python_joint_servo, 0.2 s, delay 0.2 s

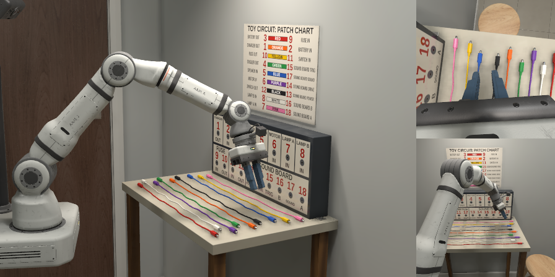R joints 4 34 83 -26 51 69, 711 -119 102, 22 -36 -91, -85 -53 1, 21. Torso joints 359. Base. Camera 327 -1771 592, 14 97 -20, 99 -14 1
arm.servo_j([0.063, 0.598, 1.441, -0.461, 0.899, 1.201])
arm.gripper.move(0.021)
torso.move(0.359)
base.move(0.000, 0.000, 0.000)

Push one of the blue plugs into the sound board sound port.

arm.servo_j([0.072, 0.756, 1.288, -0.582, 0.943, 1.413])
